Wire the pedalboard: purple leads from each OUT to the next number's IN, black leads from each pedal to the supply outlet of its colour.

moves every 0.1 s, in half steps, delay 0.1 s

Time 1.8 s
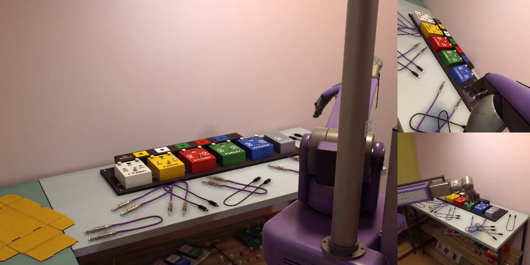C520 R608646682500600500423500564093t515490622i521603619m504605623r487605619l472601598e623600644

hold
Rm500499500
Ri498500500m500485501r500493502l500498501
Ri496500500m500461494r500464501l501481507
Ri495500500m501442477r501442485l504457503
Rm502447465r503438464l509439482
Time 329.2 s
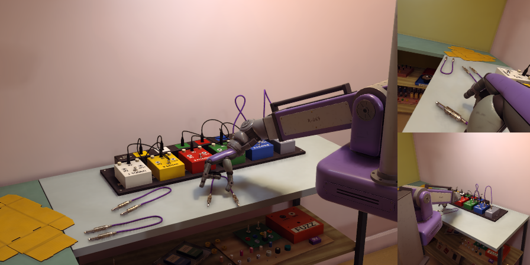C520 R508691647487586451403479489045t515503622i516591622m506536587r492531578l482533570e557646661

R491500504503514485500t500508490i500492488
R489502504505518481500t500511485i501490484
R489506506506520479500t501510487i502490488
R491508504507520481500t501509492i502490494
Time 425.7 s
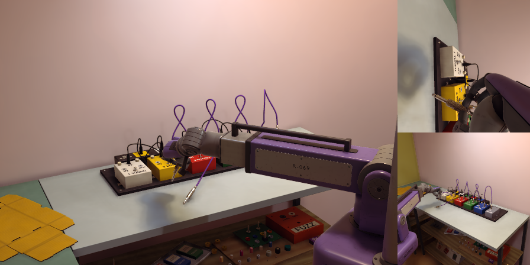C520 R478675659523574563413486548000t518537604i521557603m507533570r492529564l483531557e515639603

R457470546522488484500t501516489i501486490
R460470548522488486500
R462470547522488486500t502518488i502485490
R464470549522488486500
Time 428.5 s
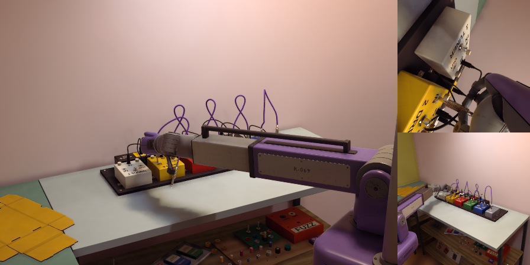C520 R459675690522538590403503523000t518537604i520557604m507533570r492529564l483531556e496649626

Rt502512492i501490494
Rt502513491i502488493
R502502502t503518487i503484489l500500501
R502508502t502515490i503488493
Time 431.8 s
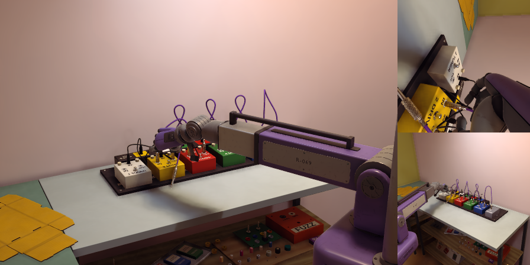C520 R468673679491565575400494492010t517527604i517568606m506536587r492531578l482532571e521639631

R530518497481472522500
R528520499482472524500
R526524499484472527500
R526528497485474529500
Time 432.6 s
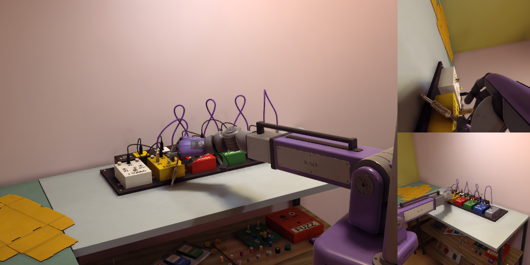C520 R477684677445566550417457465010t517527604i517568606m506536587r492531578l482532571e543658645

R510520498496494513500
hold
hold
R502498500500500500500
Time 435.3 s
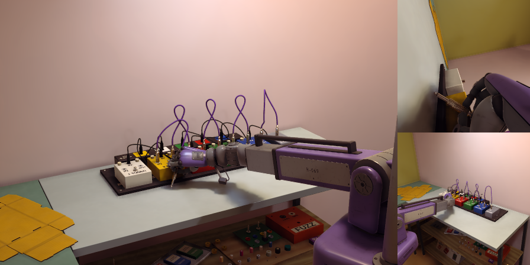C520 R473691678437561547423450462000t517534605i519558604m506536587r492531578l482532571e541666648

Rm500498496l502499496
Rt501504498i501496498m500498496r500499496
Rt500503499m500498496r500499496l502499496
Rm500498496r500499496l501499496
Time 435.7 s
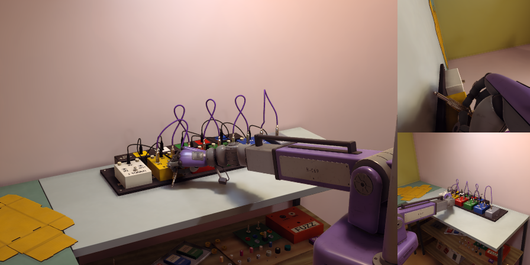C520 R473691678437561547423450462000t518536603i519558604m506534583r492531575l483531567e541666648

Rm500499496r500499496
Rm500499496r500499496l501500497
Rt500504498i501494497m500499496r500499496
R504494497t501509495i502489493r500499496
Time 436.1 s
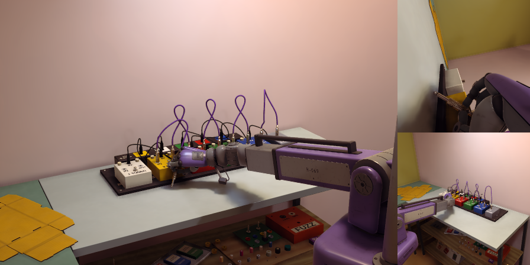C520 R473691678437561547423450462000t518536604i519558604m506533578r492529571l483530562e541666648

R506486497t501515490i503484488m500500497r500500496l500501499
R509478494i503484488m501500497r500500496l500501498
R510470490t502517489i503484488m501500497
R503462483506500499500i503485490m500500497r500500496l501500498
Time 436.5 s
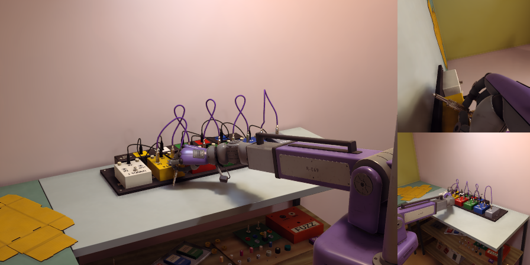C520 R474688677437562547422450462000t517537604i520556602m507532574r492529567l483531559e542665648

R492458477511500496500m500500497
R475458472517498493500m500500497r499500497l501500499
R464456468523498492500
R456458469525498493500
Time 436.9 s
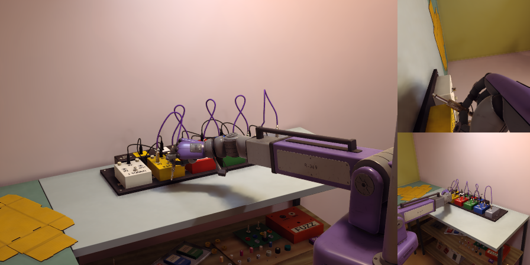C520 R471680673439559552421456457000t517537604i519556603m507532571r492529565l483531557e540657643

R453456476527498493500
R452456490525498492500
R452456502527498491500
R454458514527498491500
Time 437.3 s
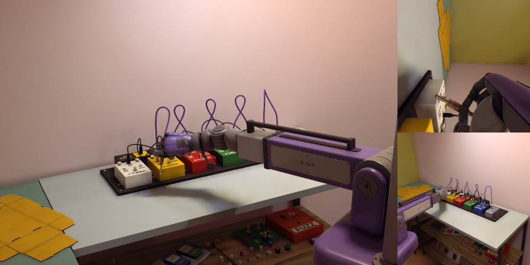C520 R461672669441553562419470449000t517537604i519556603m507532570r492529565l483531557e532650637

R456460524527498491500
R455468532525498492500
R454476537525498493500
R454492539525498493500
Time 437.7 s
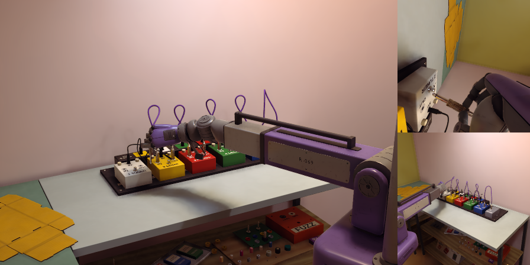C520 R452665675444544570419485444000t517537604i519556603m507532570r492529565l483531557e522643639

R458506536525498492500
R466516528521498492500t503517487r500500498
R477518520515498495500
R490512510510500498500
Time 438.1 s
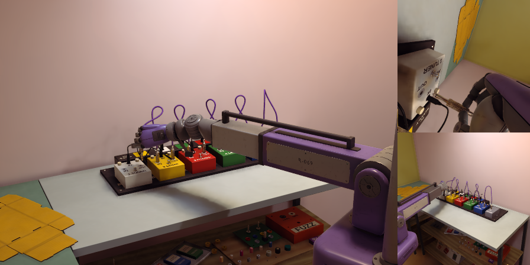C520 R443667682444535575419499441000t518537604i519556603m507532570r492529564l483531557e511645645

R499502504504500499500
hold
hold
hold
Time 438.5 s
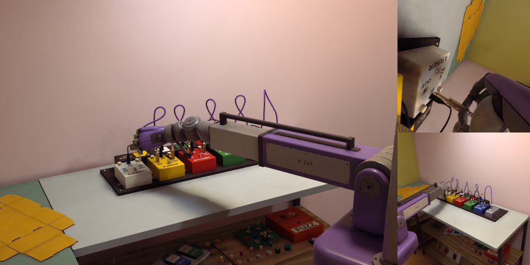C520 R443667683445534576419500441000t518537604i519557603m507532570r492529564l483531557e510645645

R498504502501498496500
R495510505501498494500
R495514505501498494500
R498514502501498494500
R502516500
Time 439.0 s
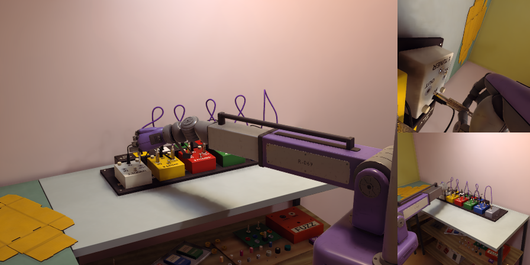C520 R441670684445536575420503440000t518537604i519557603m507532570r492529564l483531557e509646647

R504516497
R505516495
R507516493
R507512495
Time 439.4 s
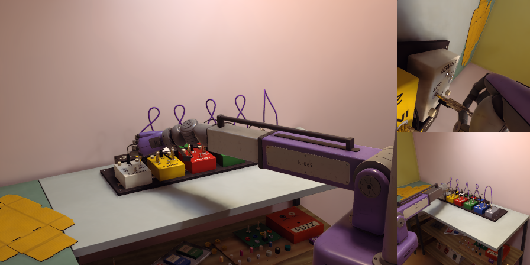C520 R442673683445536575420505440000t518537604i519557603m507532570r492529564l483531557e509648646

hold
hold
Rt502517487i503485491
hold
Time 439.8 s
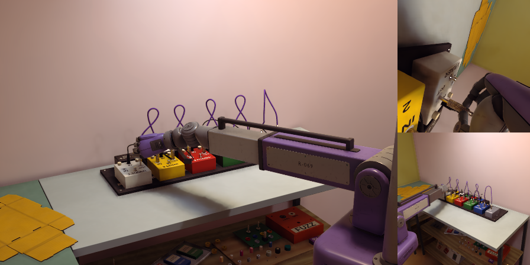C520 R442674683445536575420505440000t517537604i519557603m507532570r492529564l483531557e509649646

R500502500t503520484i504482488
R500508500t503521483i504481486
R500514502
R502516502
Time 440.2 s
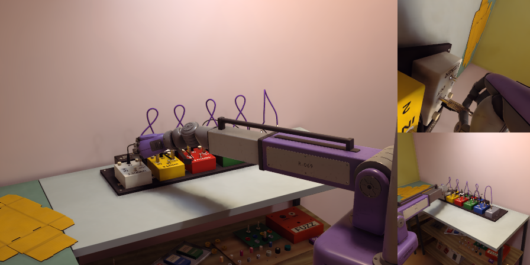C520 R442675683445536575420505440000t517537604i519557604m507532570r492529564l483531557e509651646

R502514502
R500516502
R499520504
R499522504
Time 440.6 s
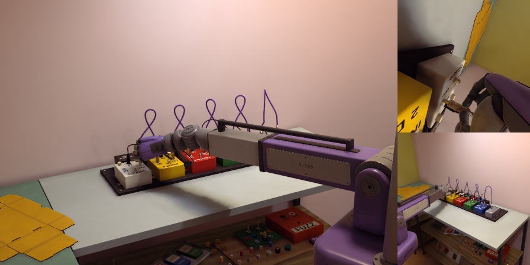C520 R442677683445536575420504440000t516538604i519557604m507532570r492529564l483531557e509652646

R499526504t505520485i505480484
R499522504
R499520504
hold
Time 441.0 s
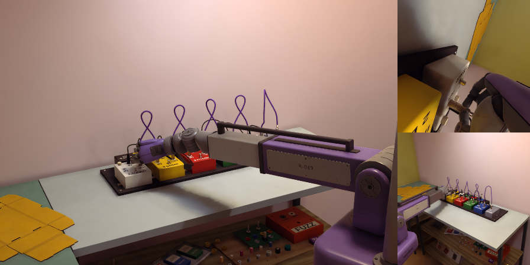C520 R442680683445536575420504440000t516538604i519556603m507532570r492529564l483531557e509654646

hold
hold
R499504504t503511493i503489493r500500499l501500500
R499498504t501500500i500499500r500500499l500500499
R499496504t500499500i500501500r499500500l500500501
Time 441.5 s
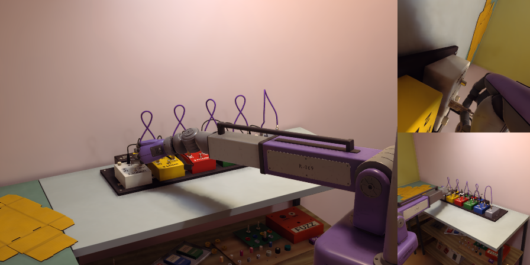C520 R442680683445537575420504440000t516538604i519557603m507532570r492529564l483531557e509654646

Rr499500500l500500501
R498498502t499499499i500501500r500500501l500500501
R498496502t499499499r501500500
Rt499495499i499504501m500500501
R502494500t500491501i499509502m500500503r500500504l500501504
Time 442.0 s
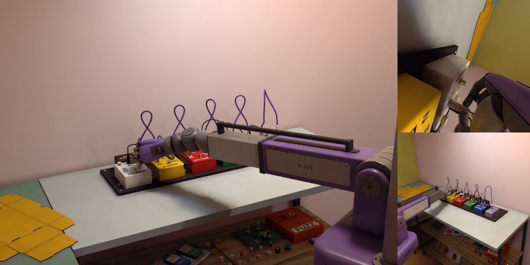C520 R442679683445536575420505440000t516535604i519559604m507532570r492528565l482531557e509653646

R510486488t500489501i498512502m499502511r499502509l500500508
R520476476t502495500i499506501m499501508r499502509l500499508
R528470463t502500499m499503509r499501506l500501508
R532468454m500501503r499500504
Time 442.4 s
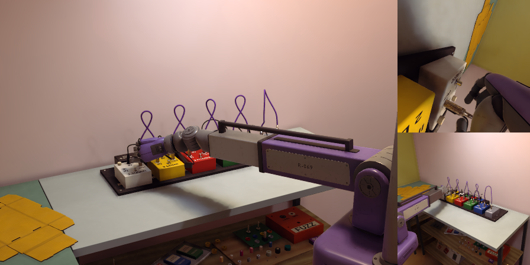C520 R443677681445536575420505440011t516525605i517569606m507533578r492530572l482531564e511651644

R538466438i500499500m500501503r500501503l500502504
R542466426m500501503r500501502
R542470417r500501502l500501502
R541472420m500501503l500500502
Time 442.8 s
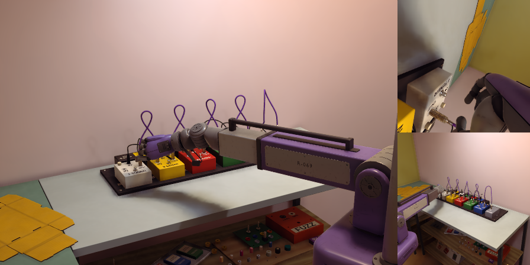C520 R451670667445536575420505440009t517527604i517569606m506535583r492531577l482532569e520645629

R533476433m500501503
R525480449m500501503
R515488471
hold
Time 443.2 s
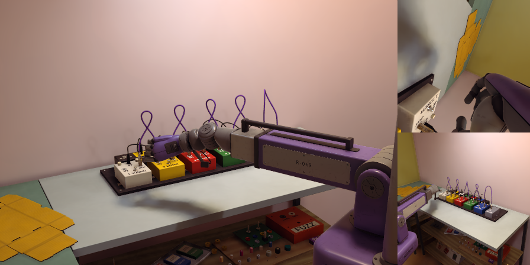C520 R457666655445536575420505440010t517528604i517568606m506536585r491531578l482532570e525642620

R502500500
hold
hold
hold
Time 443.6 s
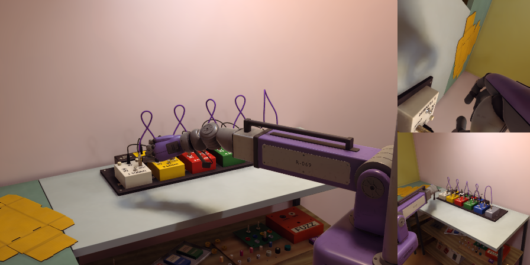C520 R458666654445536575420505440010t517528604i517568606m506536586r491531578l482532570e526642618

hold
hold
hold
hold
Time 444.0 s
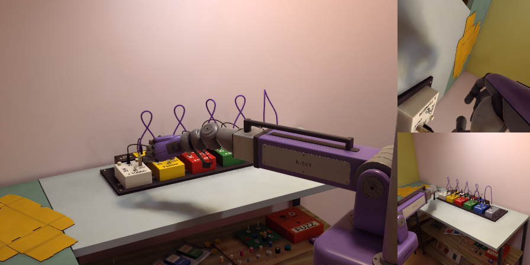C520 R458666654445536575420505440010t517528604i517568606m506536586r491531578l482532570e526642618

hold
hold
hold
hold
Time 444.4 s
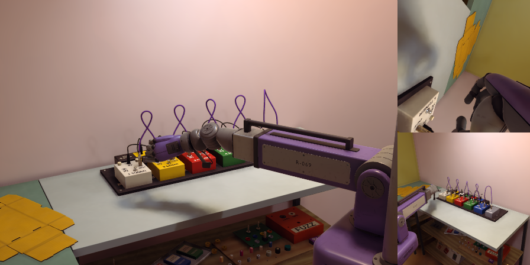C520 R458666654445536575420505440010t517528604i517568606m506536586r491531578l482532570e526642618

done
